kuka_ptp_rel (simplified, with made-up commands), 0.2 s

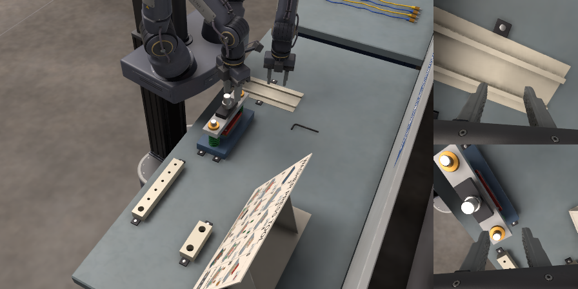R joints -52 17 -50 120 -9 51 115, 362 -202 245, 0 0 -100, 96 -28 0, 42. L joints -13 44 -1 127 -54 23 3, 339 122 72, -1 0 -100, 89 46 -1, 48. Torso joints 585. Base. Camera 975 -1068 1165, -42 53 -74, 79 61 0

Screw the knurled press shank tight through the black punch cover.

END
